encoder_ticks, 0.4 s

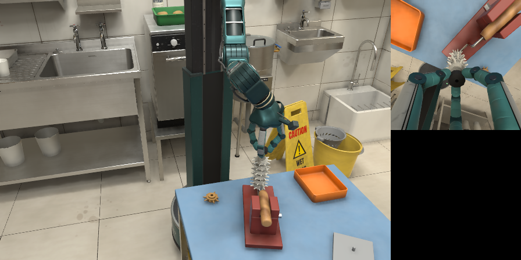R joints 24 44 61 42 -107 92, 594 -143 1044, 0 0 -100, -24 -97 0, 25, tips 0 -20 152, 18 11 152, -18 11 152. Torso joints 830. Base. Camera 1275 -638 1591, -80 33 -50, 39 92 -2
2318,2553,2742,2524,825,3097,25,0,-20,152,18,11,152,-18,11,152,830,0,0,2048

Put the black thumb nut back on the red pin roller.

2318,2547,2727,2520,840,3082,10,0,-8,147,2,1,144,-2,4,144,830,0,0,2048
